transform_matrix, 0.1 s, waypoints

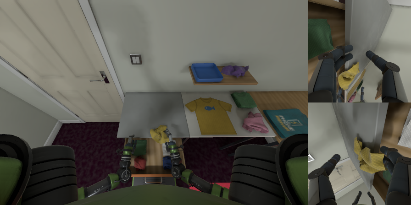R 348 -103 850, 86 22 -46, -47 0 -88, 95, tips 0 -56 146, 12 56 147, -12 56 147. L 326 157 859, 82 -13 -55, 56 8 82, 30, tips 0 24 146, 12 -24 147, -12 -23 147. Base. Head 0 55. Camera 102 0 1666, 57 0 -82, 0 -100 0
right matrix: 0.198 -0.468 0.861 0.348 -0.975 -0.004 0.222 -0.103 -0.101 -0.884 -0.457 0.850; gripper: 0.095; thumb: 0.000 -0.056 0.146; index: 0.012 0.056 0.147; middle: -0.012 0.056 0.147
left matrix: 0.059 0.563 0.825 0.326 0.989 0.081 -0.126 0.157 -0.138 0.823 -0.552 0.859; gripper: 0.030; thumb: 0.000 0.024 0.146; index: 0.012 -0.024 0.147; middle: -0.012 -0.023 0.147
base: 0.000 0.000 0.000
head: -0.001 0.959

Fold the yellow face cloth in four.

right matrix: 0.196 -0.475 0.858 0.339 -0.976 -0.010 0.217 -0.103 -0.094 -0.880 -0.465 0.853; thumb: 0.000 -0.057 0.146; middle: -0.012 0.056 0.146
left matrix: 0.058 0.577 0.815 0.327 0.988 0.082 -0.128 0.158 -0.141 0.813 -0.565 0.858; thumb: 0.000 0.024 0.145; index: 0.012 -0.023 0.147
head: -0.007 0.961
